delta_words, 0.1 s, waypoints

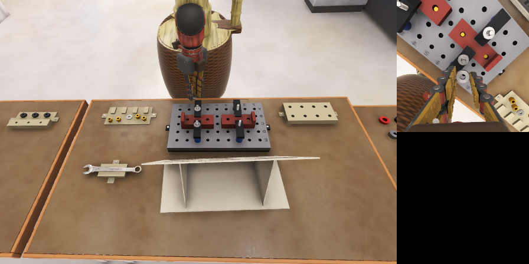R -38 560 591, -2 100 0, -72 -1 -69, 24. Base. Camera 709, -3 81 59, 100 4 0

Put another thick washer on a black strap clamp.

R right 145 down 3 near 19 tipright 1 close 4 B500499499
